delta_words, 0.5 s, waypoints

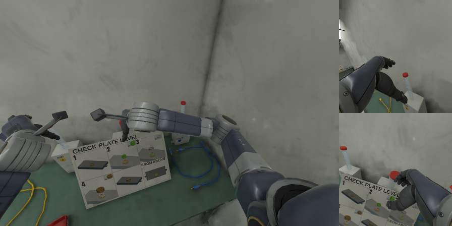R -184 354 346, -40 92 6, -24 -16 96, 62, tips 15 8 124, 21 85 126, 4 85 125, -12 86 122, -27 90 109. L -471 315 319, -34 73 60, 78 57 -25, 96, tips 15 12 123, 21 -106 124, 4 -106 125, -13 -107 122, -28 -104 102. Base. Camera 704, 0 61 80, 100 0 0

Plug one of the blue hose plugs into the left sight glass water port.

R left 28 down 4 away 22 tipnear 14 ccw 4 tipright 14 close 18t500509500i500490500m500491500r500490500l500489501 L right 0m500500500 B500500500
